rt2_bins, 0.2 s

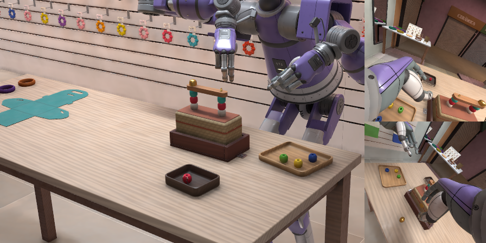R 428 54 196, 0 0 -100, 88 48 0, 34, tips 15 22 124, 24 71 125, 6 72 125, -10 41 66. L 512 261 226, 30 -76 -57, -93 -37 0, 22, tips 15 -21 124, 15 -73 125, 6 -43 74, -10 -40 66. Base. Camera 1856 1077 736, -71 -60 -36, -63 77 -5

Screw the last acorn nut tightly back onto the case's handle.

0 122 131 95 129 128 155 164 128 128 128 128 128 128 128 128 128 128 128 128 128 128 128 128 128 128 197 128 128 128 128 128 128 128 128 128 128 128 128 128 128 128
